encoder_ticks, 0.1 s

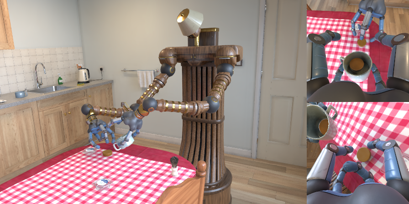R joints 25 44 -6 64 53 -103 104, 842 -325 73, 22 69 -69, -23 -65 -73, 0, tips 0 -33 179, 52 0 179, 0 -26 114, -53 0 179. L joints 7 66 -57 58 86 -68 86, 861 -185 178, 7 -74 -66, -66 -53 53, 141, tips 0 80 179, 79 0 179, 0 -81 179, -81 0 179. Torso joints 254. Camera 1954 706 689, -84 -50 -23, -50 86 -4
2333,2553,1980,2780,2647,871,3229,0,0,-33,179,52,0,179,0,-26,114,-53,0,179,2133,2798,1400,2712,3032,1276,3028,141,0,80,179,79,0,179,0,-81,179,-81,0,179,254

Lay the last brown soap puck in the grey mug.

2337,2541,1968,2807,2620,875,3237,0,0,-32,178,52,0,179,0,-26,114,-53,0,179,2134,2799,1399,2713,3031,1275,3031,126,0,80,179,80,0,179,-16,-50,175,-50,-18,175,254
